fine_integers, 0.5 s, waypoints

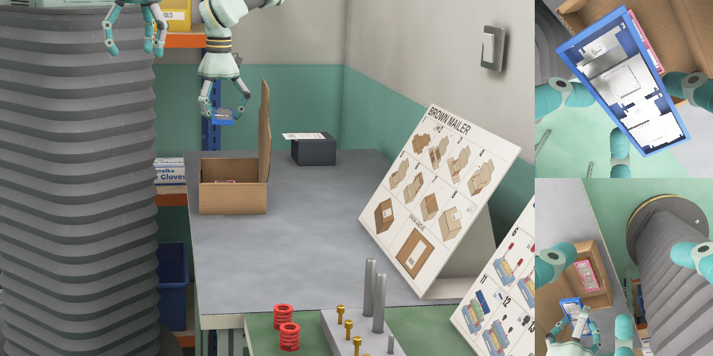R 397 -121 1130, 0 0 -100, -100 1 0, 86, tips 0 -51 147, 44 25 147, -44 26 147. L 373 141 954, -1 0 -100, 76 65 0, 54, tips 0 42 142, 25 -19 138, -25 -19 138. Base. Camera 1532 -1159 1288, -59 76 -27, 79 62 2
39720,-12103,112964,-22106,22277,-36,8596,0,-5096,14657,4406,2544,14670,-4420,2567,14700,37344,14092,95362,-13166,-28419,7,5404,0,4212,14214,2533,-1881,13850,-2512,-1882,13845,0,0,0

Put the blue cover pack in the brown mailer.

39726,-12092,112965,-22103,22276,-36,8659,0,-5101,14656,4370,2535,14668,-4411,2562,14707,38803,13140,85304,-12712,-28742,-48,4021,0,2887,13799,2302,-1285,13723,-2211,-1112,13617,1,35,-5
